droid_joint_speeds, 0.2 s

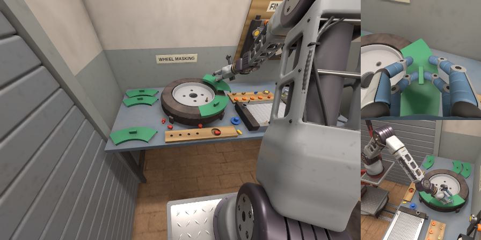R joints 21 40 92 81 31 -19, 1040 -154 170, 72 27 -64, 35 -94 -1, 30, tips 18 -23 146, 18 23 147, -18 11 144, -18 -11 144. Torso joints 379. Base. Camera 303 181 551, 69 -8 -72, -11 -99 0

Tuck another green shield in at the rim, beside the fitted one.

[0.10, 0.08, -0.13, -0.09, 0.00, 0.12, 0.76, 0.000, 0.000, 0.000, 0.000, 0.000, 0.000, 0.000, 0.000, 0.000, 0.000, 0.000, 0.000, 0.000, 0.000, 0.000, 0.00]
